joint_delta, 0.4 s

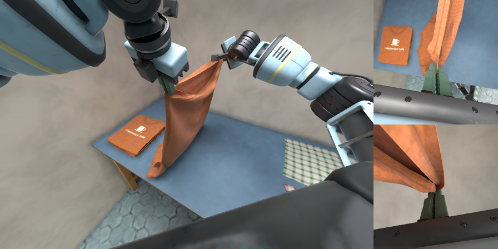R joints 104 45 -80 78 -140 57 -63, 710 -373 1306, 91 -19 -36, 41 38 83, 2. L joints 117 9 -70 98 85 -97 39, 407 -54 1314, 46 -21 -86, -71 -67 -21, 4. Torso joints 519. Base. Head -14 40. Camera 92 -22 1453, 74 -19 -65, -25 -97 0

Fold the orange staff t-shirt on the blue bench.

R501444498433495487493498 L489530500491494504461503 B480482498
